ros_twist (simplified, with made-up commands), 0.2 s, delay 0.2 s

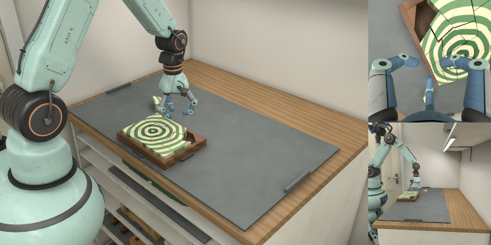R 433 7 963, -3 -6 -100, -63 77 -2, 45, tips 0 -31 132, 26 15 132, -26 15 132. Base. Camera -273 -810 1592, 57 63 -52, 73 -68 -3

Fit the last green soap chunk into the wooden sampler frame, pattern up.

twist: {linear: {x: 0.099, y: 0.240, z: 0.001}, angular: {x: 0.04, y: -0.09, z: -1.52}}
gripper: {position: 0.045}
thumb: {thumb_x: 0.000, thumb_y: 0.000, thumb_z: 0.000}
index: {index_x: 0.000, index_y: 0.000, index_z: 0.000}
middle: {middle_x: 0.000, middle_y: 0.000, middle_z: 0.000}
cmd_vel: {linear: {x: 0.000, y: 0.000}, angular: {z: 0.00}}
